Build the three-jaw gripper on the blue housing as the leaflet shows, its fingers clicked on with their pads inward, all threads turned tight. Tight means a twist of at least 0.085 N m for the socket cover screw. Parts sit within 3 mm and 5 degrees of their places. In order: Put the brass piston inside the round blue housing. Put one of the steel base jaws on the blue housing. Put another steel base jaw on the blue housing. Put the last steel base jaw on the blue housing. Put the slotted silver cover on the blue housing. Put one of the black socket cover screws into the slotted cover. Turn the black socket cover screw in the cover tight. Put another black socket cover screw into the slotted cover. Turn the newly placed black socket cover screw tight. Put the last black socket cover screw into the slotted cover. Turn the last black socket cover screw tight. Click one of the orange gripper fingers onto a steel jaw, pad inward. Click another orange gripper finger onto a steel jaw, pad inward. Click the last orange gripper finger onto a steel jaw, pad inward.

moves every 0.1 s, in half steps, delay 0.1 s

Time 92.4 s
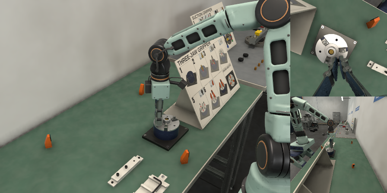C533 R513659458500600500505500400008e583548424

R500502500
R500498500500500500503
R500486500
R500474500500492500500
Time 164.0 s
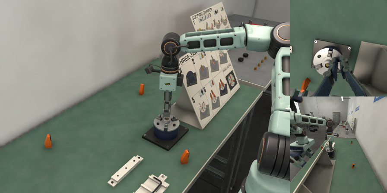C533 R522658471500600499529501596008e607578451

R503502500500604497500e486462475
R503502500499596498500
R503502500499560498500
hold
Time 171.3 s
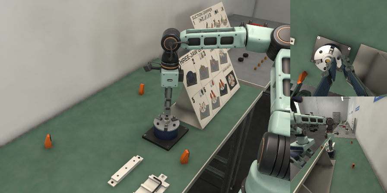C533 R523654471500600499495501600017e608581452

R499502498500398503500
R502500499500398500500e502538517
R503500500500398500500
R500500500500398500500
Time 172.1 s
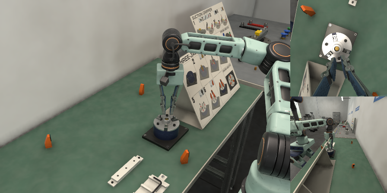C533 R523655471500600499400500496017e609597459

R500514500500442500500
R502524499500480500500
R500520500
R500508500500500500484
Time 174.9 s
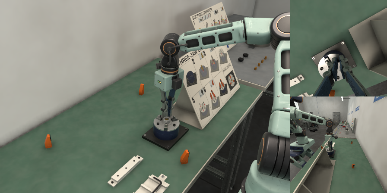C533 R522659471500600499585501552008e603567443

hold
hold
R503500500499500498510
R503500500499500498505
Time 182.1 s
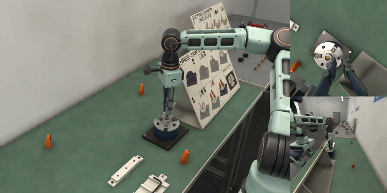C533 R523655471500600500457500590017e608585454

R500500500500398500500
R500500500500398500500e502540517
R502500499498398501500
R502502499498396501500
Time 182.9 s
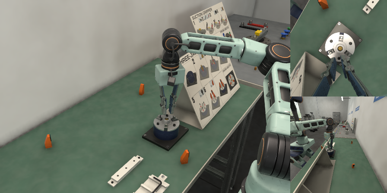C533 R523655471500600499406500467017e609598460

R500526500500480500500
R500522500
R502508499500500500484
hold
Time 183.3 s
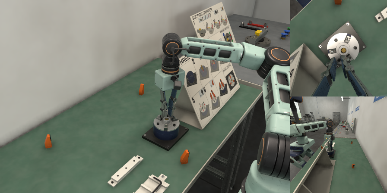C533 R523659471500600499413500451015e609602461

R500500500
hold
hold
hold
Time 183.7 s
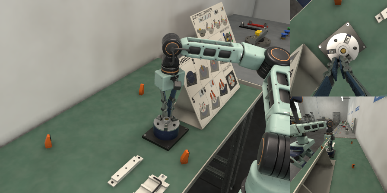C533 R523659470500600499413499451008e609602461

R501500502502508499500
R501500502502544499500e499492498
R501500502500582500500
R501500502500600500500
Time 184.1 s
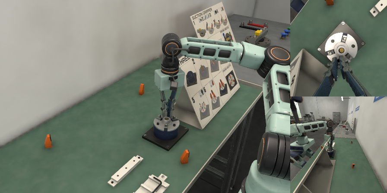C533 R523659470500600499404500472008e609601461

R501500502500604497500e499470490
R501500502500604497500
R501500502500604500500
R501500502500604500500e500468487
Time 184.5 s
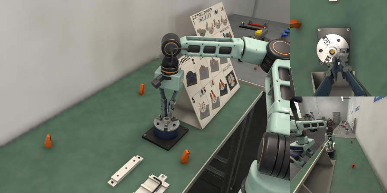C533 R522659470500600499412500548008e609595458

R501500502500604497500
R503500503500602497500
R503502503500604497500e497466484
R503502503500604500500
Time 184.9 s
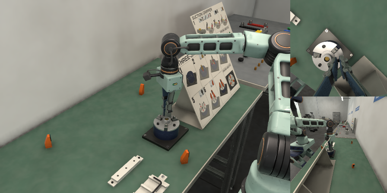C533 R522659471500600499472501596008e608587455

R504502502502604499500
R503502500500602497500e492462481
R503502500500604497500
R504502502499604498500
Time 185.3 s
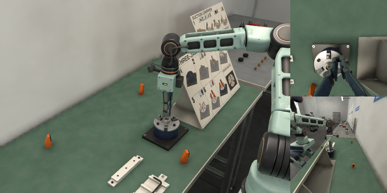C533 R522659471500600500556500583008e607577450

R504502502499598498500e487466479
R503502500500560497500
R503502500500522497500
hold
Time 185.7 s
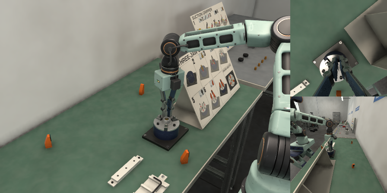C533 R522659471500600500587500549008e605572447

hold
R503502500500500500510
R503502500500500500505
hold
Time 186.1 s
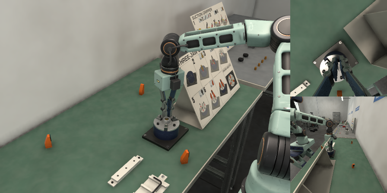C533 R523659471500600500588500548015e605572447

R500502500
R500500500
R500486500
R500474500500492500500
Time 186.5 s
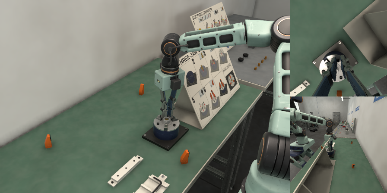C533 R523658471500600499587500548013e605572447

R500478500500456500500
R497490500500418500503
R497498500500402500500e509542526
R499500498500398500500
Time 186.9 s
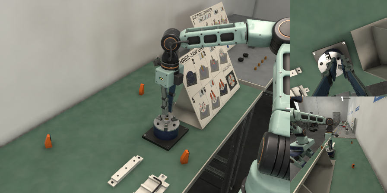C533 R522654471500600500560500580016e606573448

R500502500500396500500
R500500500500396500500
R500500500500396500500e507544523
R500500497498398501500
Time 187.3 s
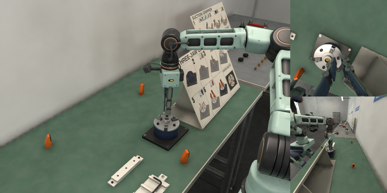C533 R522654471501600500485500599016e608582453

R500502497498398501500
R500500500501398502500
R500500500501396502500e500536516
R502500499500398500500
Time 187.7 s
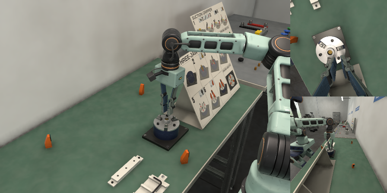C533 R523654471500600500414500551016e609593458

R500502500500400500500
R500500500500398500500e495534512
R501500502500398500500
R502504499500406500500e500500500
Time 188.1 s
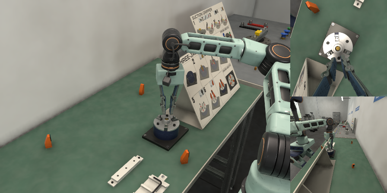C533 R523655471500600499403500476016e608600460

R500516500500440500500
R500526500500478500500
R500522500
R500508500500502500484
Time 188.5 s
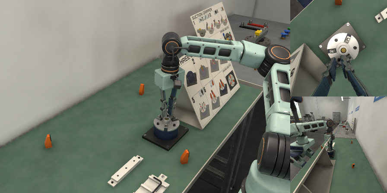C533 R523659471500600499413500451016e609600460

hold
hold
hold
hold
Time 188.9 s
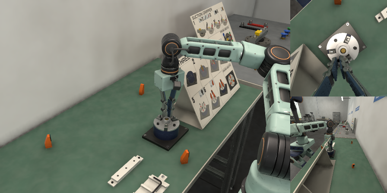C533 R523659470500600499413500451009e609600460

hold
R503500500500506500500
R501500502500544500500
R501500502502582499500
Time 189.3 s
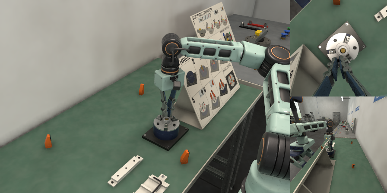C533 R523659470500600499410499457008e609600460

R501500502500600497500
R501500502500604497500e501468489
R501500502502604499500
R501500502502604499500
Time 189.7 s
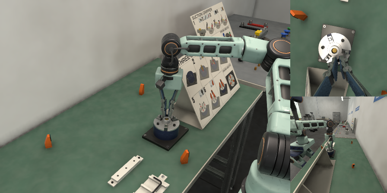C533 R522659470500600499408500539008e609591457

R501500502500604500500e497466484
R501500502499604498500
R501500502499604498500e494466484
R501500502500604497500
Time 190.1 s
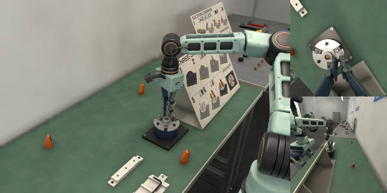C533 R522659471500600499454501589008e608586455

R501500502502602499500
R501500502500602497500e490462479
R501500502500604497500
R501500502500604497500
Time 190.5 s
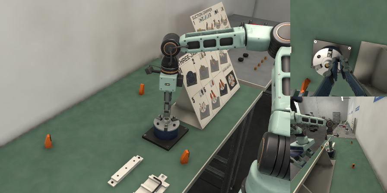C533 R522659471500600499530501595008e607578450

R501500502502602499500e486462475
R501500502502594499500
R501500502499560498500
hold
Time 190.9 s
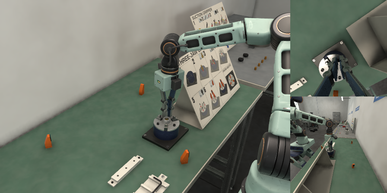C533 R522659471500600499587501550008e603568444

R501500502502502499500
hold
hold
R501500502500500500510
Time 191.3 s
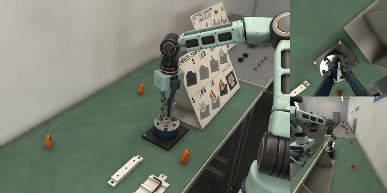C533 R522659471500600499588500548008e603568444

R501500502500500500505
hold
hold
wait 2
R500500500
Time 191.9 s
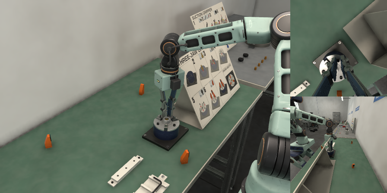C533 R523659471500600499588500548013e603568444

R500488500
R500474500500492500500
R499478498500456500500
R499490498500418500503
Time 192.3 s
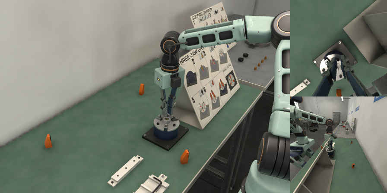C533 R523655471500600500584500554013e604568444

R500498500500400500500e516542531
R500500500498398501500
R500502500498398501500
R499500498501396502500
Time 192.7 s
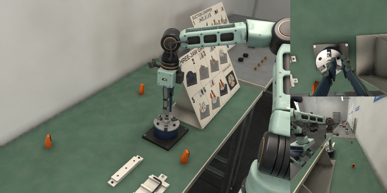C533 R523655471500600499534501594016e607575449

R500500497501396502500e508540522
R500500497500398500500
R500502500500398500500
R500500500500398500500e503540519
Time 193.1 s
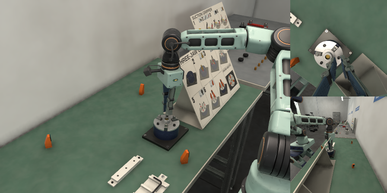C533 R523655471500600499448501586016e609585454

R502500499500398500500
R500500500500398500500
R500500500500400500500e497536515
R500500500500398500500
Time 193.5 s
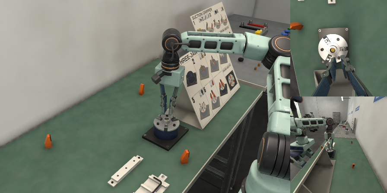C533 R523655471500600499406500534016e609591457

R500502500500396500500
R502504499500404500500
R500514500500440500500e502528509
R500526500500480500500
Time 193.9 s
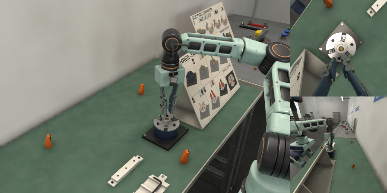C533 R523655471500600499409500459016e609598460

R500522500
R500508500500502500484
hold
R500500500
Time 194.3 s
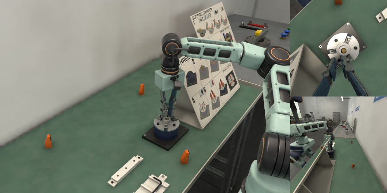C533 R523659471500600499413500451014e609601461

hold
hold
hold
R501500502500506500500
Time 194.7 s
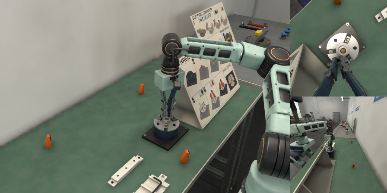C533 R523659470500600499413500451008e609601461

R501500502500544500500
R501500502500584500500e502478493
R501500502500600497500
R501500502500602497500
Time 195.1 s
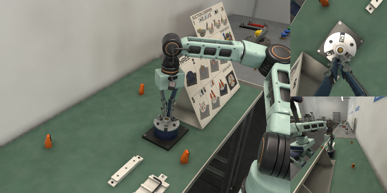C533 R522659470500600499400500491008e609597459

R501502502502602499500e501470489
R501502502500604500500
R501502502499604498500
R501502502499604498500e495466485
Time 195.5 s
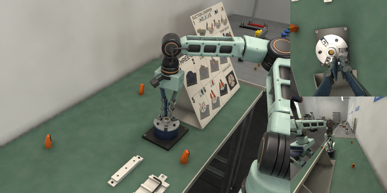C533 R522659470500600499417500556008e609592457

R501502502500604497500
R501502502500604497500e496464483
R501502502500604497500
R501502502502602499500e494464481
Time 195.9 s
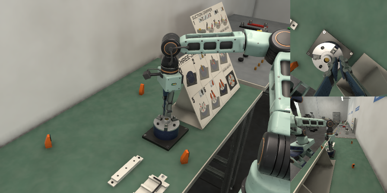C533 R522659471500600499492501600008e608582453

R501502502502602499500
R503502503499604498500
R503502503499604498500
R501502502500596497500e486464478
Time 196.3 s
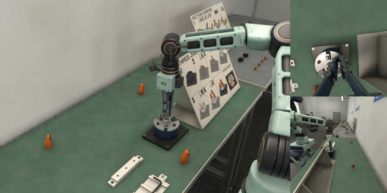C533 R522659471500600499556501583008e606575449

R501502502500560497500
hold
hold
hold
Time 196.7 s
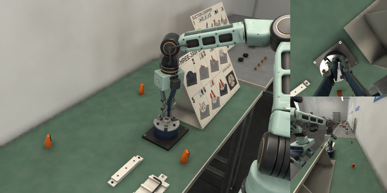C533 R522659471500600499587500549008e604571446

R501502502502500499510
R501502502502500499505
hold
hold
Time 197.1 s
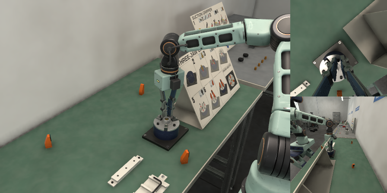C533 R523659471501600500588500548013e604570446

R500494500500498500503
R500480500
R500476500500476500500
R499486498498434501500
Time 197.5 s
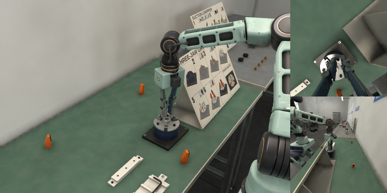C533 R523656471501600500586500550016e604569445

R497496500498406501500e514538525
R498498501501398502500
R500500500501398502500
R500500497500398500500e508544525
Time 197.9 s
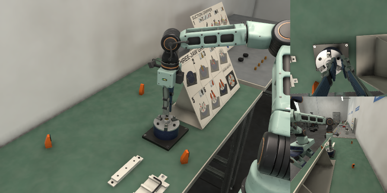C533 R523655471500600500525500597016e608578450

R499500498500398500500
R499500498500396500500
R502500499500398500500
R500502500500396500500e503538519
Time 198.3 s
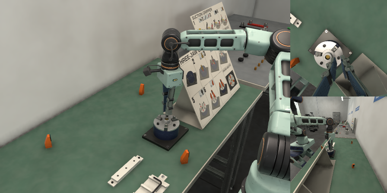C533 R523654471500600499449501586016e609586455

R500502500500398500500
R502500499500398500500e500538516
R502500499500398500500
R500500500500398500500
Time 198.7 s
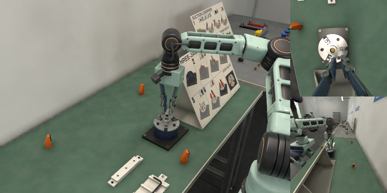C533 R523655470500600500406501534016e609593458

R500500500500398500500e498532513
R500500500498396501500e499522508
R500510500498422501500e502498499
R500524500500464500500e503496497
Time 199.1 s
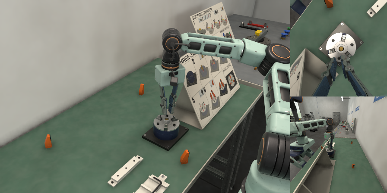C533 R523655471500600499409499459016e608599460

R502524499
R500514500
R500504500500500500484
hold
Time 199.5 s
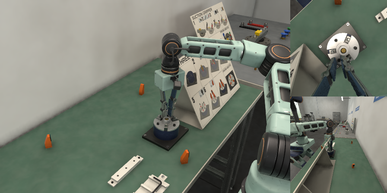C533 R523659470500600499413500451016e609599460

hold
hold
hold
hold
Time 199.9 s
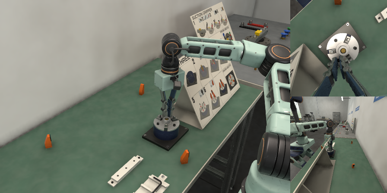C533 R523659470500600499413500451008e609599460

R501500502502524499500
R501500502502566499500
R501500502500594500500e502474490
R501500502500602500500
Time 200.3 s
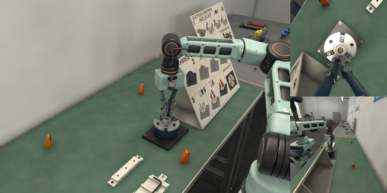C533 R522659470500600499402500481008e609596459

R501500502499604498500
R501500502500604497500e497466487
R501500502500602497500
R501500502502604499500
